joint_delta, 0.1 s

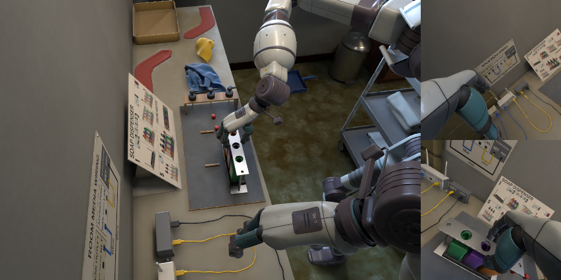R joints 110 45 -110 127 39 -68 89, 604 -68 166, -1 2 -100, 99 14 -1, 38, tips 21 27 153, 33 85 155, 9 86 154. L joints 70 74 -14 124 77 -97 37, 566 414 513, 0 0 -100, -100 0 0, 119, tips 21 13 152, 30 -130 154, 6 -130 154. Torso joints 490. Base. Camera 686 579 1054, 1 -59 -81, -100 -2 0

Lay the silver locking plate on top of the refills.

R493501500497495506502485t503531492i498484496m499486495 B500500500
